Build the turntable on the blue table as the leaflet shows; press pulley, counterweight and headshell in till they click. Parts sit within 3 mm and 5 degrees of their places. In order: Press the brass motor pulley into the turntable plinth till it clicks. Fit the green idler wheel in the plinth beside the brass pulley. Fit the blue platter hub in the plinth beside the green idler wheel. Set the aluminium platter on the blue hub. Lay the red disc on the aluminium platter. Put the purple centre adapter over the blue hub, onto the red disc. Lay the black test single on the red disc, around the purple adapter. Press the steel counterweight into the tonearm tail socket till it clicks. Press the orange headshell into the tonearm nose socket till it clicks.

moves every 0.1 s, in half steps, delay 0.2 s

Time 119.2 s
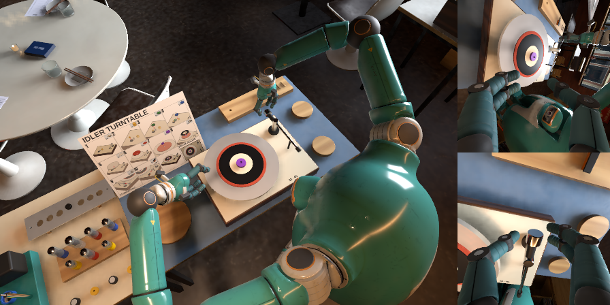C560 R527723436502600497569501572044t500468645i512529646m488530647e594633433 L470693343551564557543423548044t500531645i512470647m488470646e463666239

R501494522502560500500e505508506
R503502522502560500500
R504506522502562500500
R502504520502562500500
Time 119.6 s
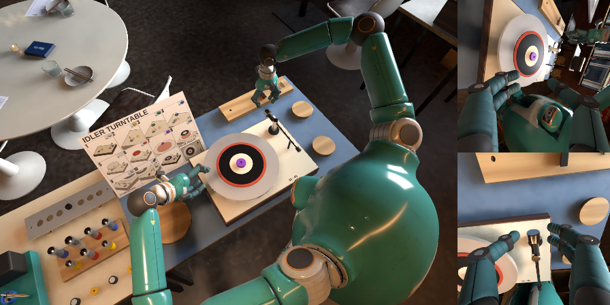C560 R527718440501600498591500542044t500468645i512530646m488530647e595632433 L470693342551564557543423548044t500531645i512470647m488470646e463667239

R502506520502562500500e503510506
R502508520502562500500
R503508522502562500500
R503506522502562500500e496506502
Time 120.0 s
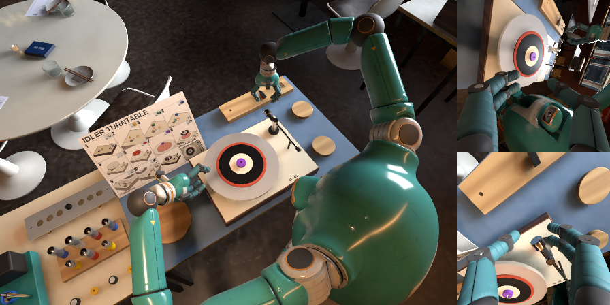C560 R528719445500600498600500496044t500468645i512530646m488530647e596633434 L470693342551564557543423548044t500531645i512470647m488470646e463667239

R503508522502562498500e501514506
R503508522502562498500
R503510524502562500500
R501512522502560500500
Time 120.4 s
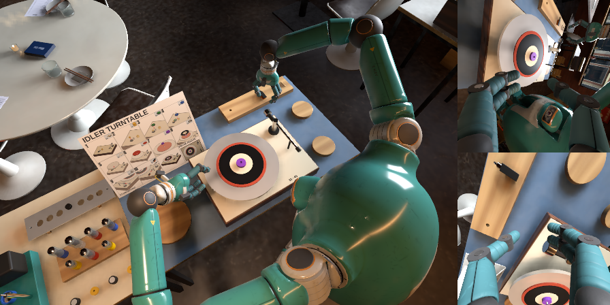C560 R528721450500600499587499451044t500468645i512530646m488530647e596635434 L470693342551564557543423548044t500531645i512470647m488470646e463666239

R501512524502560498500e495518507
R501512524502562498500
R501516528502562498500
R499516528502562498500
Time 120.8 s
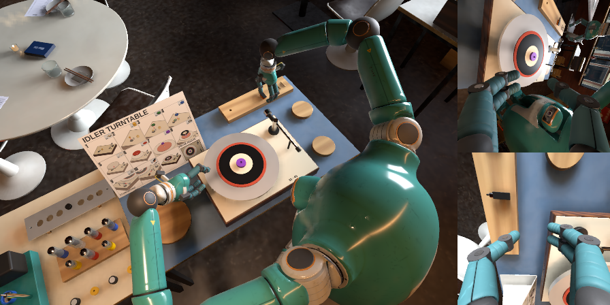C560 R529723455501600500555499417044t500468645i512530646m488530647e594637435 L470694342551564557543423548044t500531645i512470647m488470646e463667239

R499522530500562496500e483528506
R500526532500562496500
R500528534500562496500
R498528534500562496500
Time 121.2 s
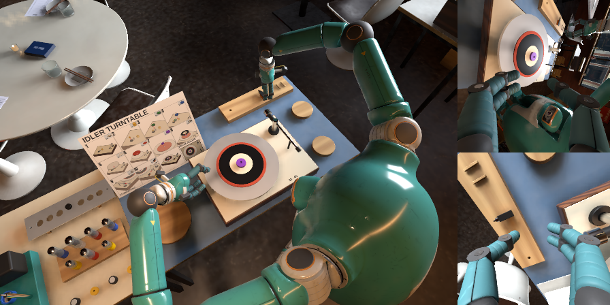C560 R529727461503600499511498401044t500468645i512530646m488530647e591641436 L470693342551564557543423548044t500531645i512470647m488470646e463666239

R498528534502560496500
R498528536502560496500
R498528536500562496500
R498528534500560496500
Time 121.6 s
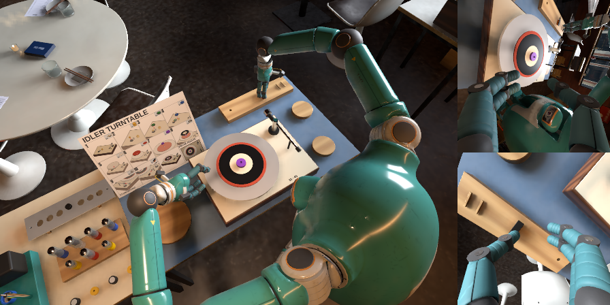C560 R529733469505600496464498407044t500468645i512530646m488530647e586648436 L470693342551564557543424548044t500531645i512470647m488470646e463666239

R498528532500558496500
R497524529500550496500
R499518522500538496500
R499510512500524498500
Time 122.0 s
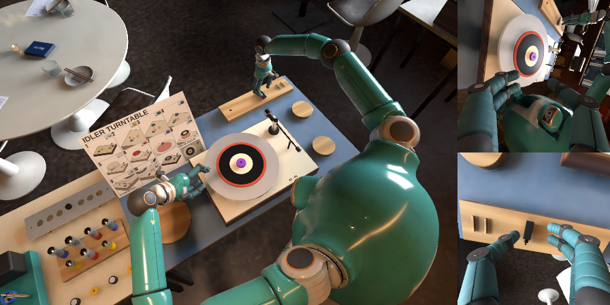C560 R528739477505600492426499433044t500468645i512530646m488530647e580657436 L470693343551564557543424548044t500531645i512470647m488470646e463666239

hold
R500500502
hold
hold
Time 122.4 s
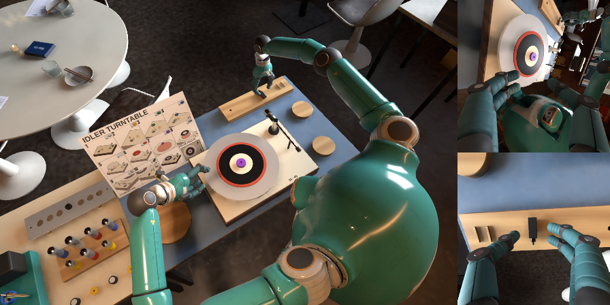C560 R528742480505599491414500449044t500468645i512530646m488530647e576663435 L470693343551564557543423548044t500531645i512470647m488470646e463666239

R502518500502502500500t500505500i500495500m500495500
R504534500
R504540500m500495500
R500534502t500505500i500496500m500495500
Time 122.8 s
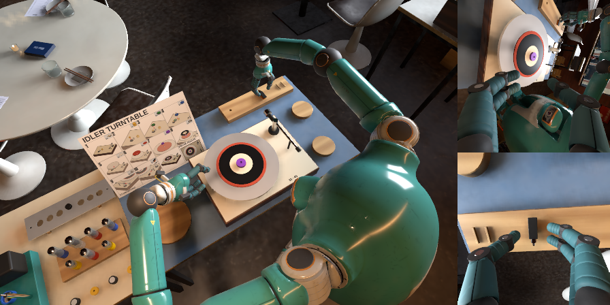C560 R529744480506599491414500450041t500471645i512528646m488528647e576664435 L470693342551564557543423548044t500531645i512470647m488470646e463666239

R500526500t500505500i500496500m500495500
R500514500i500496500m500495500
Rt500504500i500496500m500495500
Rt500504500i500496500m500495500
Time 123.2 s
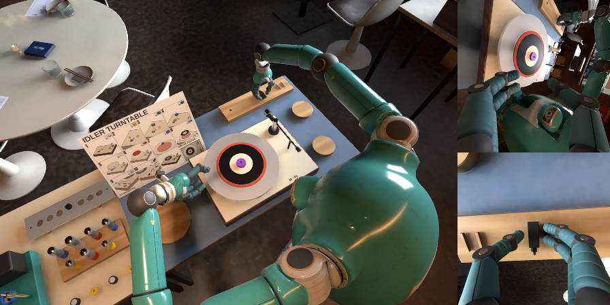C560 R529751480506599491414500450029t500476645i512523646m488522647e575669435 L470693343551564557543423548044t500531645i512470647m488470646e463667239

Rt500504500i500496500m500495500
Rt500504500i500496500m500495500
Rt500504500i500496500m500495500
Rt500504500i500496500m500495500
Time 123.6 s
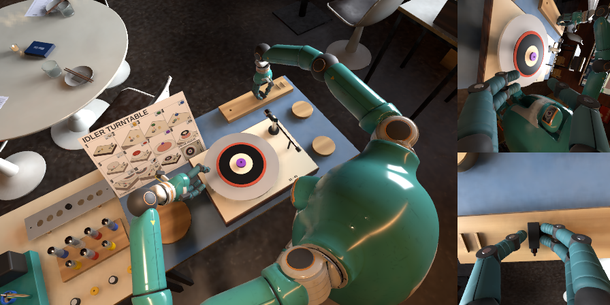C560 R529751480505599491414500450020t500481645i512519646m488517647e575669435 L470693342551564557543423548044t500531645i512470647m488470646e463666239

Rt500499500i500496500m500498500
Rt500504498i500498499m500496498
Rt500514494i500491496m500489495
Rt500524488i500485493m500482492
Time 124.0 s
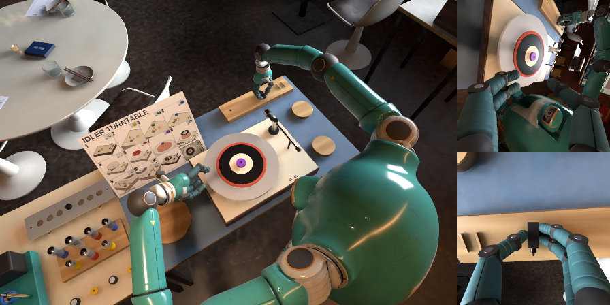C560 R529751480505599491414500450016t500482646i512515647m488514647e575669435 L470693342551564557543423548044t500531645i512470647m488470646e463666239

Rt500526487i500482492m500481491
hold
R500496500t500526486i500478490m500477489
R500476500t500532480i500473486m500471485
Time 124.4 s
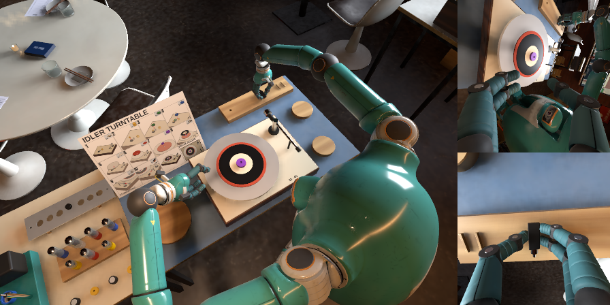C560 R529751480505599491414500450011t500486644i512515646m488513646e575669435 L470693342551564557543423548044t500531645i512470647m488470646e463667239

R500452500t500533479i500472486m500471484
R501430492i500472485m500471484
R499418478
R501418456502496502500
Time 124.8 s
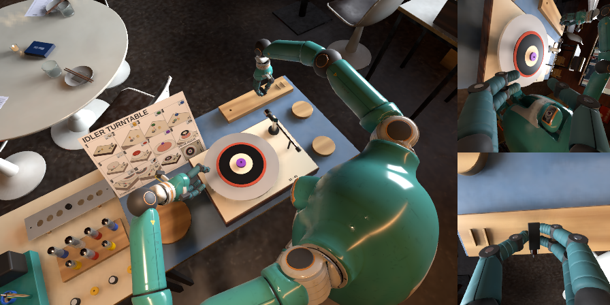C560 R529744480505600492414500449010t500487644i512515646m488512646e577665435 L470693343551564557543423548044t500531645i512470647m488470646e463667239

R503424435506492503500
R503428421507492505500e566420500
R502432415505492506500e563442501
R500440409504492504500
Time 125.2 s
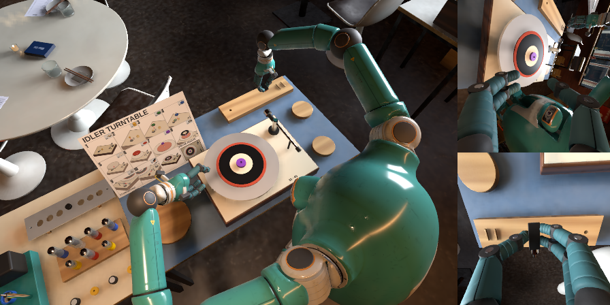C560 R529726469504600495416500446010t500487644i512515646m488513646e586646436 L470693343551564557543423548044t500531645i512470647m488470646e463667239

R499452403502492502500
R501462399500492500500
R502476397498492498500
R502488395496490498500
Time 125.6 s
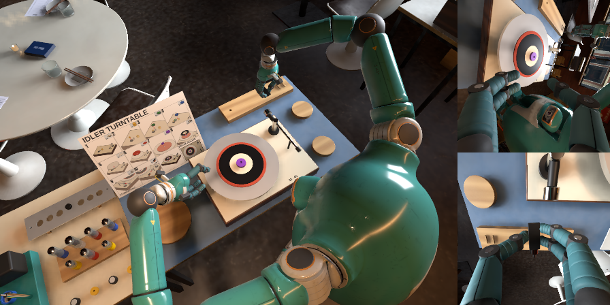C560 R529714448501600499419500441010t500487644i512515646m488513646e597633434 L470693342551564557543423548044t500531645i512470647m488470646e463667239

R500494393496490498500
R500500393496490498500
R500504391494490499500
R502510393492490499500
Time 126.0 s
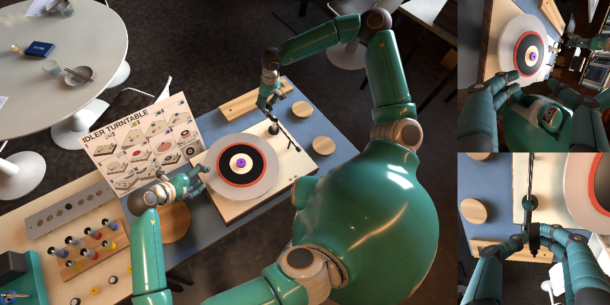C560 R529712425502600498423500436010t500487644i512515646m488513646e598627431 L470693343551564557543423548044t500531645i512470647m488470646e463667239

R502514395490488501500e467484480
R500518395490488503500e465480476
R500522395490488503500e461486476
R503524399490488503500
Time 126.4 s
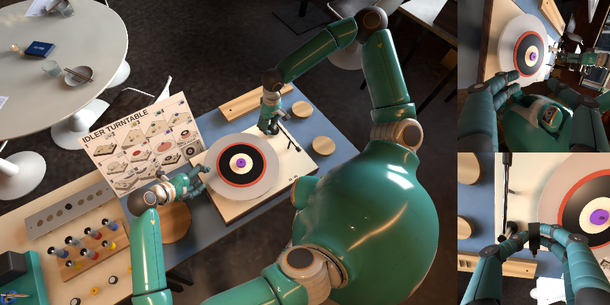C560 R529714401502600492429496429010t500487644i512515646m488513646e592623427 L470693343551564557543423548044t500531645i512470647m488470646e463667239

R501520407490488503500
R502518425492490503500
R500512448494492501500
R499506474496496500500
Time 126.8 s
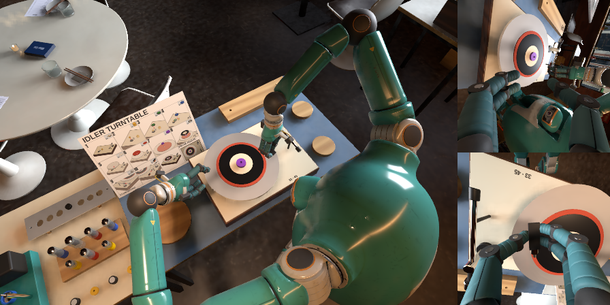C560 R529719380501599486436490424010t500487644i512515646m488513646e583621422 L470693342551564557543424548044t500531645i512470647m488470646e463666239

hold
hold
hold
R500500500 B500500499
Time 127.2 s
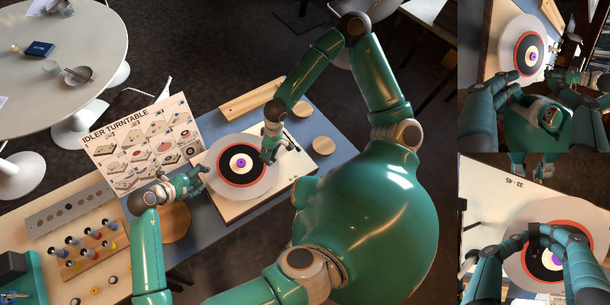C560 R529720374501599484438488422010t500487644i512515646m488513646e579622420 L470693343551564557543423548044t500531645i512470647m488470646e463666239

B496500491
Rt500532480i500471484m500470483 B489501476
B481501459
B475502445
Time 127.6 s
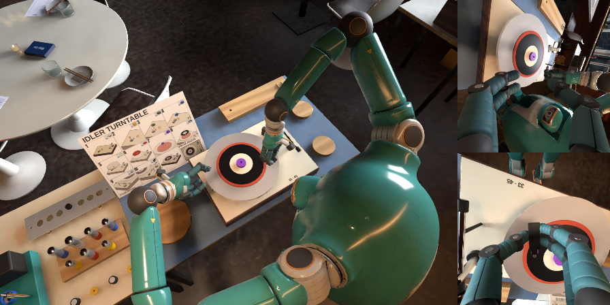C560 R531720375501599484437488424010t500487644i512515646m488513646e581622420 L471694344552564556544423547044t500531645i512470647m488470646e463666240

B472502437
B471502435
B472502438
B475502446
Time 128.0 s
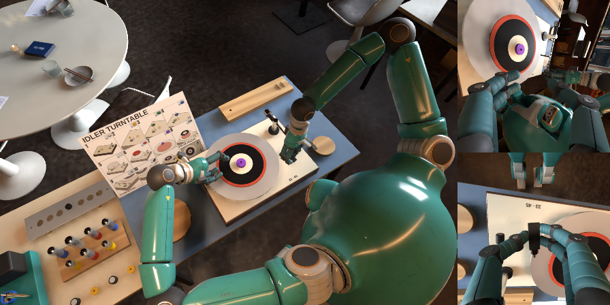C560 R551720375498599484424488436010t500487644i512514645m488512646e605622412 L487693355561564546551423539044t500531645i512470647m488470646e461667252

B481502458
B488501473
hold
hold
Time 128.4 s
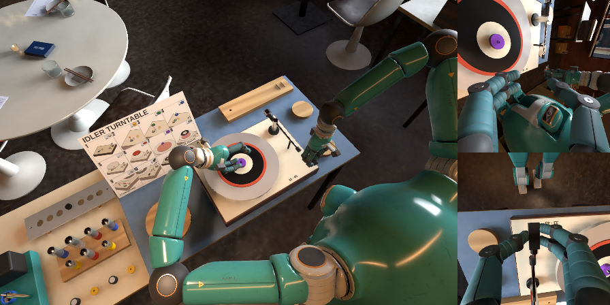C560 R568720371495599485416488448010t500487644i512514645m488512646e629622399 L502693361567564537557424531044t500531645i512470647m488470646e460667266

hold
hold
R502498498
hold
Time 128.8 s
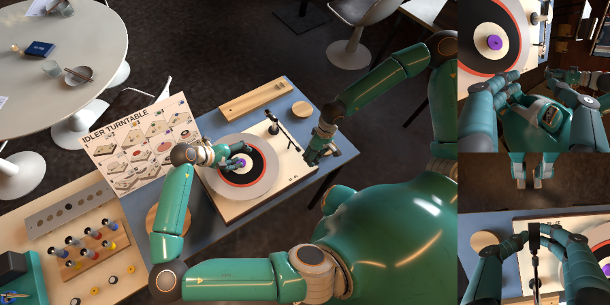C560 R568720372495599485415488448010t500487644i512514645m488512646e631622398 L502694362567564536557423531044t500531645i512470647m488470646e460667267

hold
R498502502
R494516505500498500500
R491530507
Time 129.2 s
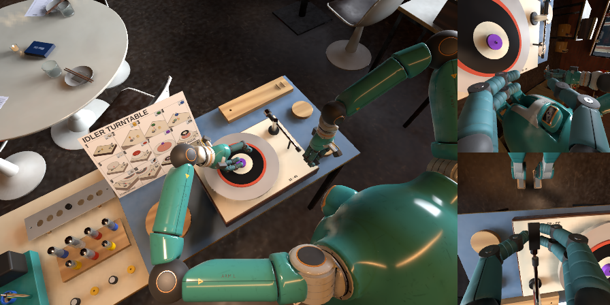C560 R569720372495599485415488448010t500487644i512514645m488512646e631622398 L502693362567564536557423531044t500531645i512470647m488470646e460666267

R489536511498496500500
R488534516
R488520516
R488506517
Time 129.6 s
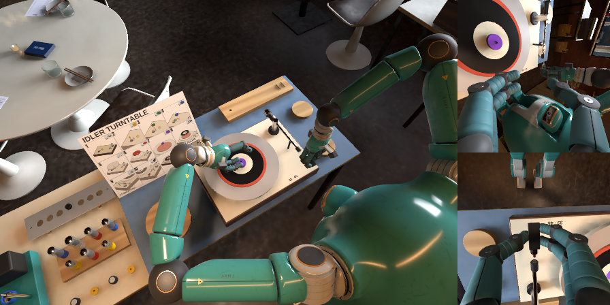C560 R567726374496599484416488447010t500487644i512514645m488512646e628625399 L502694362567564536557423531044t500531645i512470647m488470646e460666267

R488500517
R490500517
hold
hold
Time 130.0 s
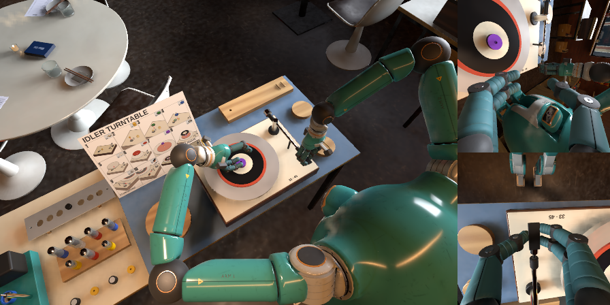C560 R564728378496599484416487447010t500487644i512514645m488512646e627628401 L502693362567564536557423530044t500531645i512470647m488470646e460666267

hold
R495500507
R490500515t500532481
R490500517
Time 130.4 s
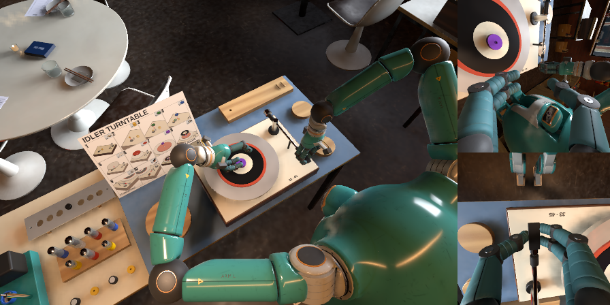C560 R564728379495599484416487447010t500487644i512514645m488512646e627629401 L502693362567564536557423530044t500531645i512470647m488470646e460666267

R486500522
hold
R486498520t500533478i500472486m500471484
R486498520
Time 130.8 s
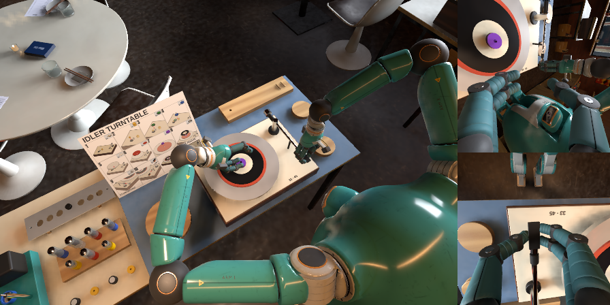C560 R563728379497598483417488446010t500487644i512514645m488512646e626630401 L502693361567564536557423530044t500531645i512470647m488470646e460666267

hold
hold
R483500524
R481500528
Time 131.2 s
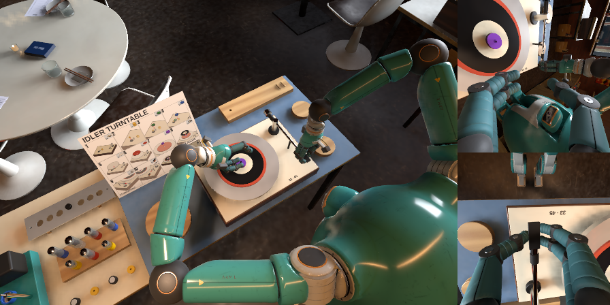C560 R563728380497598483417488446010t500487643i512515646m488512646e626630402 L502693362567564536557423530044t500531645i512470647m488470646e460666267

R481500528
R481500528
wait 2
R486498518
R493498509
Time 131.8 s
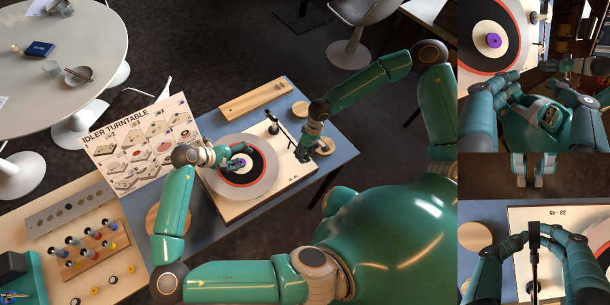C560 R563728380497598483417488446010t500487643i512515646m488512646e626631402 L502693361567564537557423530044t500531645i512470647m488470646e460666267

R498500500
R501500494
R503500494
hold
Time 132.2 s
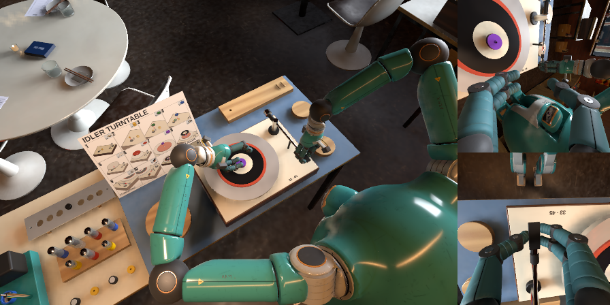C560 R563728379496599484416488446010t500487643i512515646m488512646e626630401 L502693362567564536557423530044t500531645i512470647m488470646e460666267

hold
Rt500518491i500485494m500484493 L486498481
R501496494t500501500i500499500m500499500 L468496463
R501478494t500498500i500501500m500501500 L452496449
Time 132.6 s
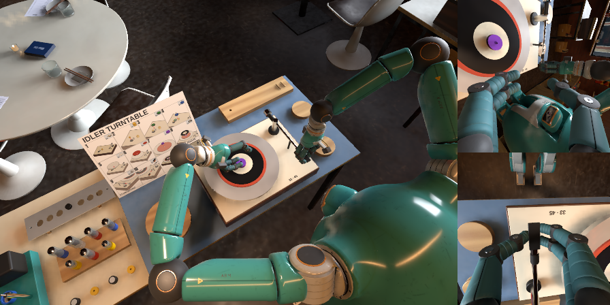C560 R563728379495599484416487447010t500487643i512515646m488513646e627629401 L502694362567564536557423531044t500531645i512470647m488470646e460666267

R504456496500498500500t500498500i500503500m500502500 L447496442
R514434500502494500500t500498499i500503499m500502499 L445494438
R529426507502488498500t500492500i500508500m500510500 L443494438
R548430515504480496500t500484501i500515500m500518500 L443496440
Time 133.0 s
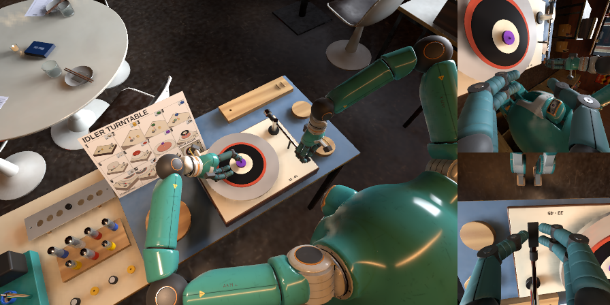C560 R563723379495599484417487446014t500484644i512516646m488515647e629627400 L492693352567564537557423530044t500531645i512470647m488470646e462662257

R565436519505474493500t500485502i500514501 L445496444
R569442518505472493500 L456496453
R563446519505472493500t500495501 L468496465
R550458516504478496500 L482500482
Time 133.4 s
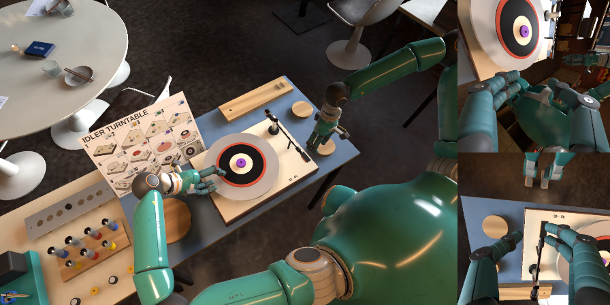C560 R574708381500599487425491435040t500471645i512528646m488528647e642621398 L480691339567564537557424530044t500531645i512470647m488470646e466655247

R533472510502486496500
R517486504502492498500t500499500
R504494502
hold
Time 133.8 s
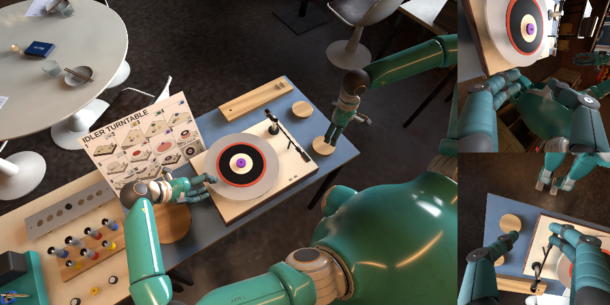C560 R585699385505599490436496423049t500467646i512532647m488533646e653619396 L475691334567565536557424530044t500531645i512470647m488470646e467653245

hold
hold
hold
hold
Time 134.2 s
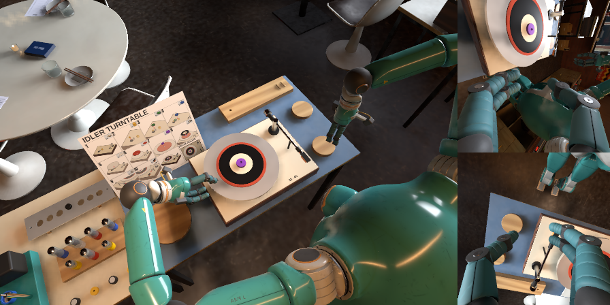C560 R586698385505599491438496422050t500466646i512532647m488533646e654619395 L475691334567565536557424530044t500531645i512470647m488470646e467653245

hold
hold
hold
hold
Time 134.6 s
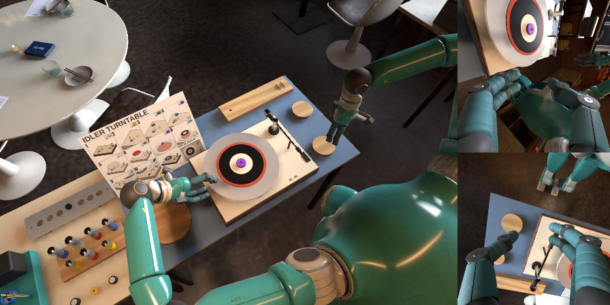C560 R586698385505599491437496422050t500466646i512532647m488533646e654619396 L475691334567565536557424530044t500531645i512470647m488470646e467653245

hold
hold
hold
hold
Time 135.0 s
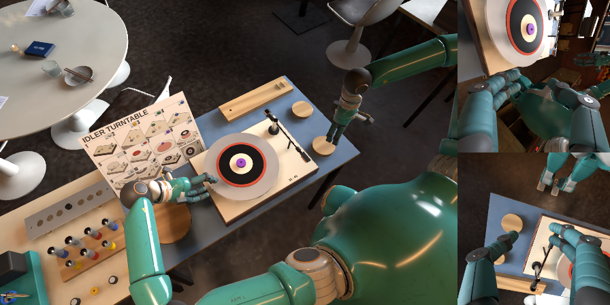C560 R586698385505599491437496422050t500466646i512532647m488533646e654619396 L475691334567565536557424530044t500531645i512470647m488470646e467653245

done
